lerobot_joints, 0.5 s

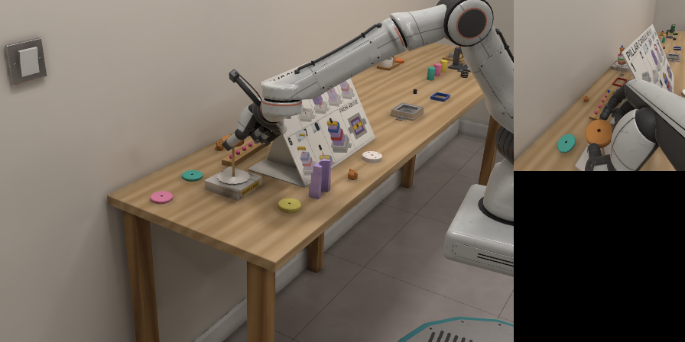R joints -34 29 90 -81 75 141, 740 214 136, 65 7 -76, 11 -99 1, 33, tips 22 29 161, 22 103 162, 9 64 89, -14 61 79, -31 59 72. Torso joints 404. Base. Camera -20 1462 744, 44 -79 -43, -88 -48 0
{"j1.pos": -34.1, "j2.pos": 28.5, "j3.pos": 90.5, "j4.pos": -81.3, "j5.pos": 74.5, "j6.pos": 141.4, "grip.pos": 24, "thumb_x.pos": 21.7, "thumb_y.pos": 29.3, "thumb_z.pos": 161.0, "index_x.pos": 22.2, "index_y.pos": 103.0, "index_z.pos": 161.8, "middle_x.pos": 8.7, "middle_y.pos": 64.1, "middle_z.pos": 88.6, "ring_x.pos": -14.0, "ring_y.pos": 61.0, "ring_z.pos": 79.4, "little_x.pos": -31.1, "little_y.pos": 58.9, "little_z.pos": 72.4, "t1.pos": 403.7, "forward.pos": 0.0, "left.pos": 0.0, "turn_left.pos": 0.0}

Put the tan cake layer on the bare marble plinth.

{"j1.pos": -34.2, "j2.pos": 30.5, "j3.pos": 91.6, "j4.pos": -82.1, "j5.pos": 72.9, "j6.pos": 144.9, "grip.pos": 13, "thumb_x.pos": 22.6, "thumb_y.pos": 38.9, "thumb_z.pos": 158.9, "index_x.pos": 23.4, "index_y.pos": 94.3, "index_z.pos": 159.3, "middle_x.pos": 8.7, "middle_y.pos": 63.6, "middle_z.pos": 88.9, "ring_x.pos": -14.5, "ring_y.pos": 60.7, "ring_z.pos": 79.5, "little_x.pos": -30.4, "little_y.pos": 58.5, "little_z.pos": 72.9, "t1.pos": 403.7, "forward.pos": 0.0, "left.pos": 0.0, "turn_left.pos": 0.0}
